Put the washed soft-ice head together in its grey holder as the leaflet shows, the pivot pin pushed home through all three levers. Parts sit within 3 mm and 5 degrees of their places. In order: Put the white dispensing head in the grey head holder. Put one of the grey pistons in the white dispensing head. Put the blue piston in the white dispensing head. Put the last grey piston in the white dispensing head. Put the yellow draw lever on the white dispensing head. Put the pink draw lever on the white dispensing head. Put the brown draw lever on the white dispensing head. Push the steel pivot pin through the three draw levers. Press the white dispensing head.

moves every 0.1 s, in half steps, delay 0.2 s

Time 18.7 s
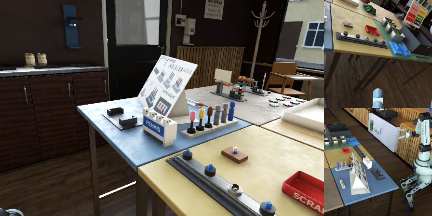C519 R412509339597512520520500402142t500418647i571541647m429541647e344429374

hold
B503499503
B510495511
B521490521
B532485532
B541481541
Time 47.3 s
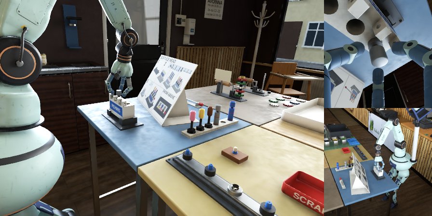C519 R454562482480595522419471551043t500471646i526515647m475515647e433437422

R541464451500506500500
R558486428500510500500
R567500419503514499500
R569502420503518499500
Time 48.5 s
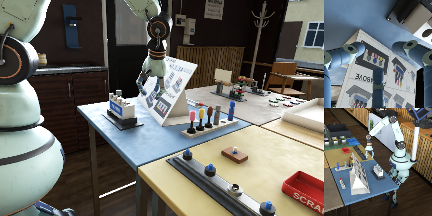C519 R496553446492594534441469574043t500471646i526515647m475515647e439435406

R604504491504524497500
R605502499504524497500
R604502505504524495500
R604502509504526495500
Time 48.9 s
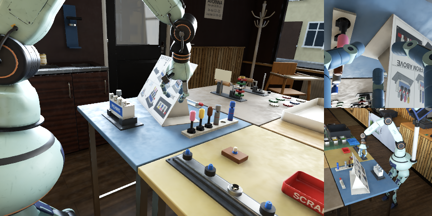C519 R522554443501593537457467584043t500471646i526515647m475515647e454443406

R602502519504526497500
R599502529504524497500
R596502541504524495500
R591502550504526495500
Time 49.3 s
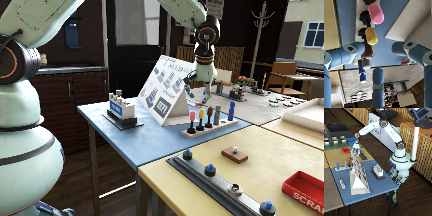C519 R542554445508592538471465589043t500471646i526515647m475515647e463450407

R586502561504526495500
R580502569506524496500
R574502577506524496500
R571502580504520495500
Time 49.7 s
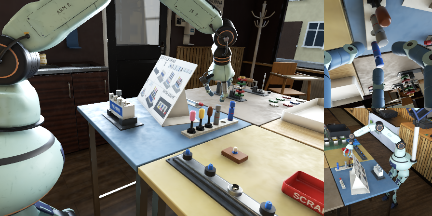C519 R562555456517591538487463592043t500471646i526515647m475515647e473461411

R567504578504516497500
R559510572504510497500
R542526555
R527540533501502498500
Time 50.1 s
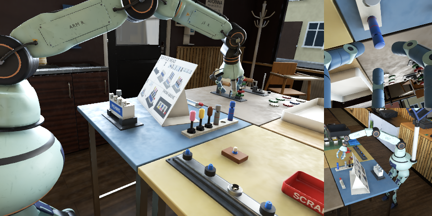C519 R578555472523590538500461592043t500471646i526515647m475515647e482479418

R512538517501502498500
R504528506
R501514503
hold
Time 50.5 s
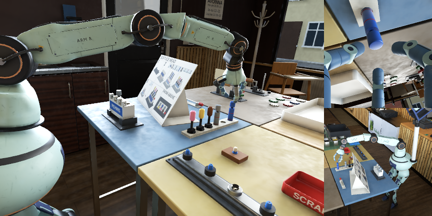C519 R583563478524589538501461592043t500471646i526515647m475515647e488497423

hold
hold
R500518500500502500500
R501534503500506500500
R501538503500506500500
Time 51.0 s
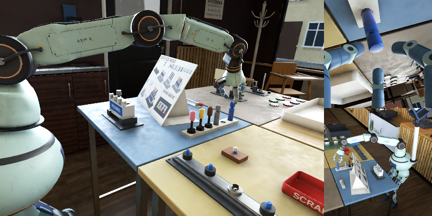C519 R583564479525589538501461592043t500471646i526515647m475515647e488497423

R501530503500506500500
R500516500
R500506500
hold
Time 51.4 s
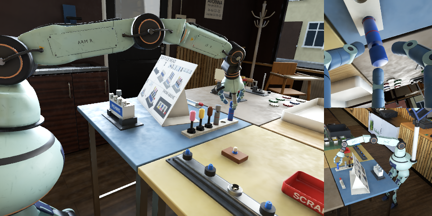C519 R583572479526589537505461592043t500471646i526515647m475515647e488499424

hold
Rt500505500i496497500m504497500
hold
Rt500505500i496497500m505497500
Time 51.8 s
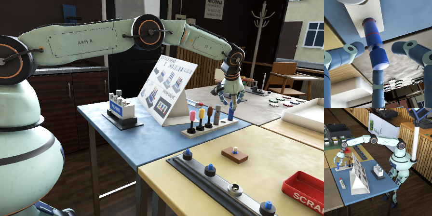C519 R583572479526589537505461592041t500472647i525514647m475514647e488500424

Rt500505500i496498500m505497500
Rt500505500i496498500m505497500
Rt500505500i496498500m505497500
Rt500505500i496498500m505497500
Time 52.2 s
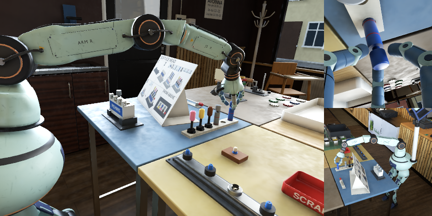C519 R583572479526589537505461592028t500479647i520511647m481511647e488500424

Rt500505500i496498500m505497500
Rt500506497i492496496m509495495
Rt500518490i476486485m525486483
Rt500529481i464479470m536479468
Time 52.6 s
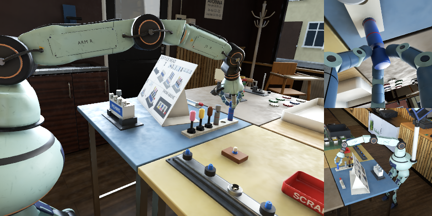C519 R583572479526589537505461592021t500482647i518510647m484509648e488500424

Rt500532478i461478465m538479464
R500496500m538480465
R500486500t500530479m537480466
R502474501t500529480
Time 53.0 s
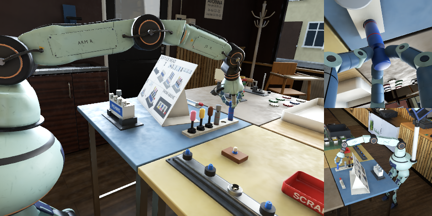C519 R583572479526589537505461592017t500485645i516510646m486507645e488500424

R502468501
R500468500
R500480500
Ri462477465m538481467
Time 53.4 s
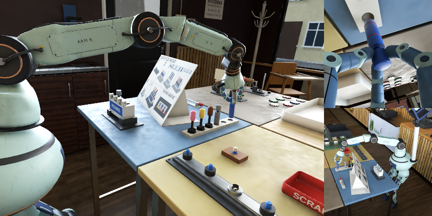C519 R583566479526589537505461592017t500485645i516510646m486507645e487498424

hold
R500500500
R500496500
R500480500
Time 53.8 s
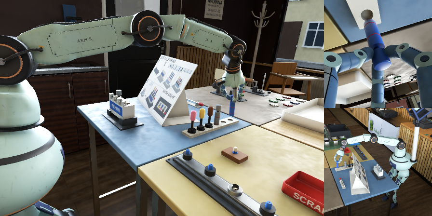C519 R583565479526589537505461592017t500485645i517509646m486507645e487497423

R499460497
R494438493500496500500
R487422490500492500500
R475416477499486502500
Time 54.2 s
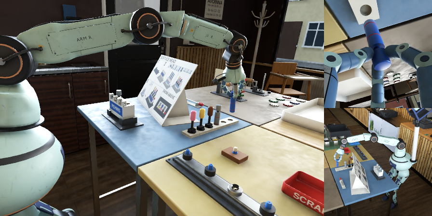C519 R583559479526589537505461592017t500485645i517509646m486507645e487495423

R461418466499482502500
R445438452499478502500i461477464m538482467
R432460439497474501500
R422480435497472501500
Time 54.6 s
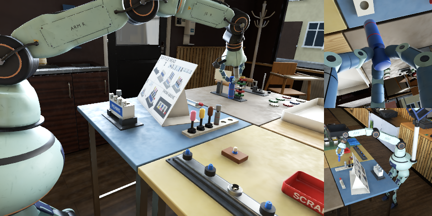C519 R577541473522589539494461592017t500485645i517509646m487507645e483481419

R416496438496472503500
R412502447496472503500
R406502456496472503500
R401502466496470503500
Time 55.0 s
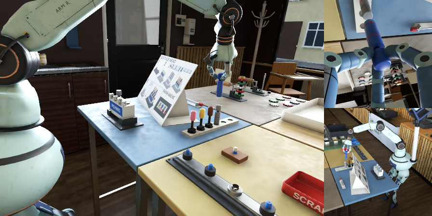C519 R557538458512590542474462589017t500485645i517509646m487507645e468456411

R397504474496470503500
R398504481496472503500
R396502486498472504500
R395502493498472504500
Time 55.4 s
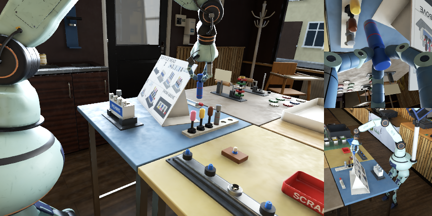C519 R537538453504591542457464583017t500485645i517509646m487507645e459447408

R397504498496472503500
R396504504496472503500
R396502509496472503500
R397502516496470503500t501529481i461477463m538483467
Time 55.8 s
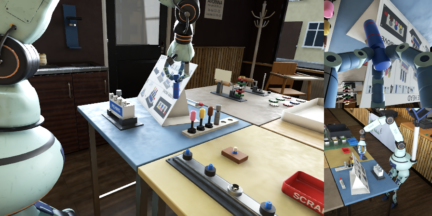C519 R514539451495591540442464573017t500485645i517509646m487507645e446438406

R400502524499472502500
R401502533499472502500
R404500539496472503500
R409502548496474503500
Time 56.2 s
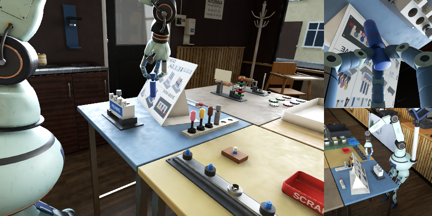C519 R488539456485592537426465558017t500485645i517509646m487508645e432432405

R413502554499478502500
R419502555501482503500
R427506552501488503500
R447522541499494502500
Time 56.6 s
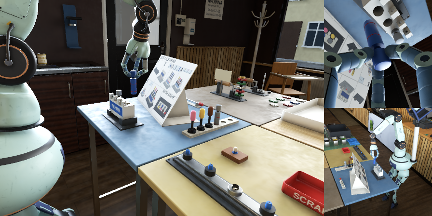C519 R471539466479592532418465546017t500485645i517509646m487508645e427430406

R468538525
R486538511
R496528503
R500514500t501528481i460478463m537483468
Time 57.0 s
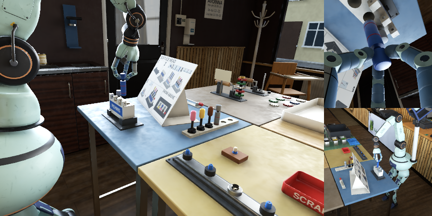C519 R460546473477592530417465543017t500485645i517509646m487508645e427431409

R500504500
hold
hold
R499508502497500501500
R501516503496500503500
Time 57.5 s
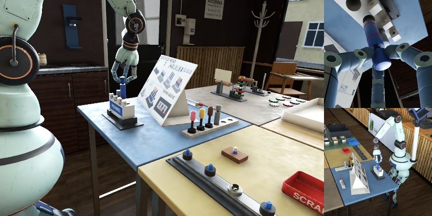C519 R460548474477592531417465543017t500485645i517509646m487508645e428432410

R501520503496500503500
R500520500
R500530500
R500538500t501528482m537483469
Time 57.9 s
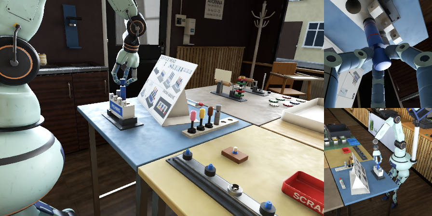C519 R460551474475593529417464544017t500485645i517509646m487508645e430433413

R500544500
R501548498
R501542498
R500528500
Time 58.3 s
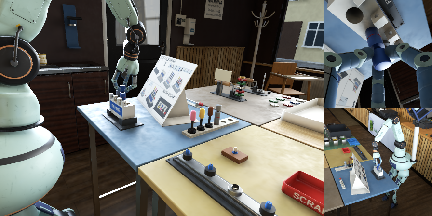C519 R460560474475592529417464544017t500485645i517509646m487508645e436437418

R498514499
hold
Rt501527482i460477462
hold
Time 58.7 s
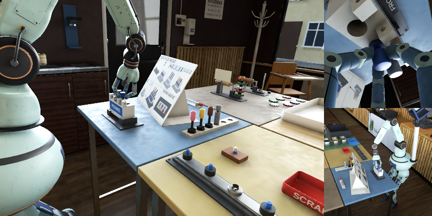C519 R460565474475592529417464543017t500485645i517510646m487508645e437438419

Rt501521488i467481474m530486479
Rt500508497i487493494m512495495
Rt500499500i501500500m499500500
R500504500t500497500i502501500m498501500
Rt500495500i504502500m497502500
Rt500488501i508504500m490506500
Rm490506500
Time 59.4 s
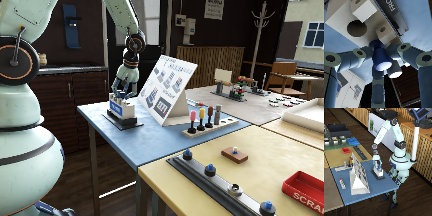C519 R460566474475593529417464543023t500483645i519511646m484509646e438438420

Ri503502500m493504500
R500496500
R500482500
R502464496
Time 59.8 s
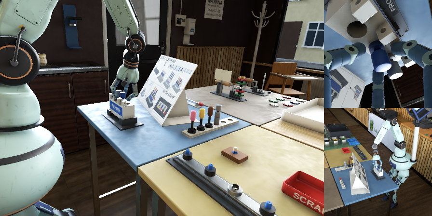C519 R460566474475593529417464544042t500472646i526515646m475515646e438438420

R510448489
R520442476500502500500
R542462453498506499500
R562486434496512498500
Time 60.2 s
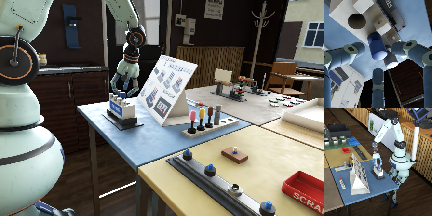C519 R461559473475593529417464544042t500471646i525515646m475515646e434435416

R572498432496520498500
R577500435497524496500
R584500440495526496500
R589502447494528495500
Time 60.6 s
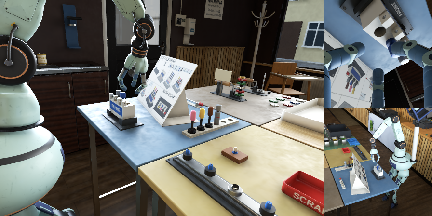C519 R475553458480593530423466554042t500471646i525515646m475515646e435433409

R591502457494528495500
R596502466495528496500
R598502475495528496500
R601502483495528496500
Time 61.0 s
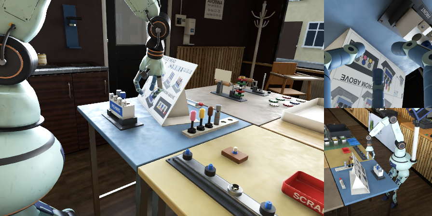C519 R492553448488595530433470568042t500471646i525515646m475515646e440435408

R601502492495530496500
R601502501494530495500
R600500512496528494500
R599500520496528494500
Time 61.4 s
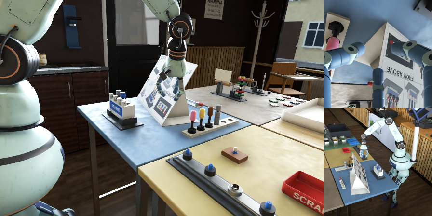C519 R518554444497596528451474583042t500471646i525515646m475515646e453443409

R597502528496528494500
R595502538496528494500
R591502550495528496500
R588502557495526496500
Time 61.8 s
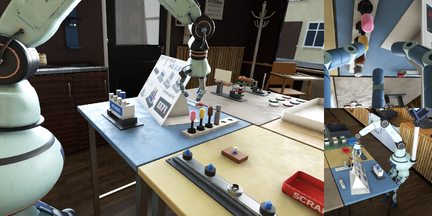C519 R539554449506597525469478592042t500471646i525515646m475515646e464452412

R579504557498520495500
R569508555500514496500
R547524542
R527540526501502498500
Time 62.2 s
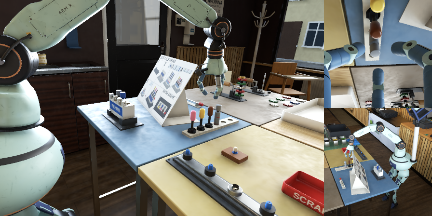C519 R558554460512597520485482597042t500471646i525515646m475515646e475467419

R514538513
R505528504
R500514500
R498506499
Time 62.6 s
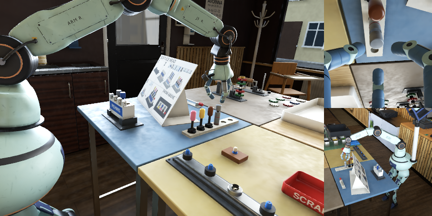C519 R564562465513597520486482597042t500471646i525515646m475515646e479475421

hold
hold
R502516501
R502534501
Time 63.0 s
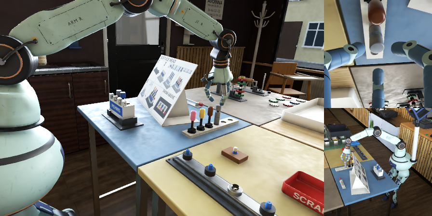C519 R564563465513597520486482597042t500471646i525515646m475515646e479475421

R500538500
R500530500
R500516500
hold
